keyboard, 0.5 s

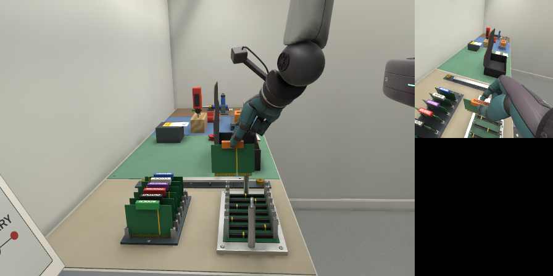R 55 191 649, -50 86 6, 11 -1 99, 1, tips 15 35 124, 16 57 125, 6 45 63, -10 42 56, -22 41 51. Base. Camera 385, -1 27 96, 100 3 0

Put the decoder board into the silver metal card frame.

> d18 f43 s10 x1
